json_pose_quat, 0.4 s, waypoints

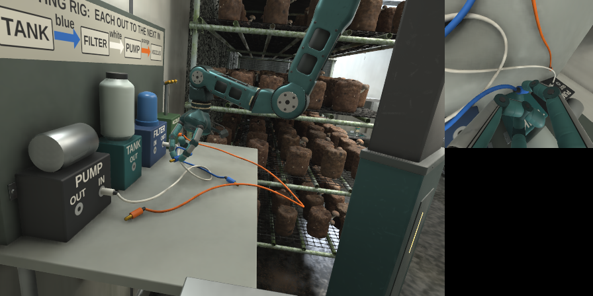R 369 233 76, -20 60 -77, -25 73 63, 22, tips 0 30 106, 13 7 154, -12 7 154. Base. Camera -246 669 333, 69 -67 -28, -68 -73 9
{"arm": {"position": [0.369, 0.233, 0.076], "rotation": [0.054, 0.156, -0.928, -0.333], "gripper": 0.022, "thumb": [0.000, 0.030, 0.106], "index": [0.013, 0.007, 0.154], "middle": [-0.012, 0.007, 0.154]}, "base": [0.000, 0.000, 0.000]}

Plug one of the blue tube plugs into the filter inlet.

{"arm": {"position": [0.426, 0.211, 0.082], "rotation": [-0.030, -0.080, -0.937, -0.339], "gripper": 0.008, "thumb": [0.000, 0.029, 0.106], "index": [-0.008, -0.004, 0.143], "middle": [0.010, -0.007, 0.139]}}
